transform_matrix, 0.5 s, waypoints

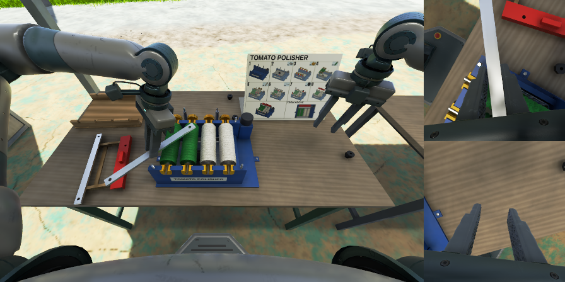R 490 -378 188, 0 0 -100, -46 -89 0, 42. L 403 187 167, -19 30 -94, 80 60 3, 21. Base. Head 0 52. Camera 130 -1 567, 61 0 -79, 0 -100 0
right matrix: 0.886 -0.464 0.000 0.490 -0.464 -0.886 0.000 -0.378 0.000 -0.001 -1.000 0.188; gripper: 0.042
left matrix: -0.571 0.800 -0.186 0.403 0.743 0.600 0.296 0.187 0.348 0.031 -0.937 0.167; gripper: 0.021
base: 0.000 0.000 0.000
head: 0.001 0.909

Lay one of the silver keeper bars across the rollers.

right matrix: 0.886 -0.464 0.001 0.489 -0.464 -0.886 0.002 -0.379 0.000 -0.002 -1.000 0.187
left matrix: -0.034 0.999 -0.014 0.375 0.870 0.036 0.492 0.051 0.492 0.004 -0.871 0.173; gripper: 0.000
head: 0.003 0.909
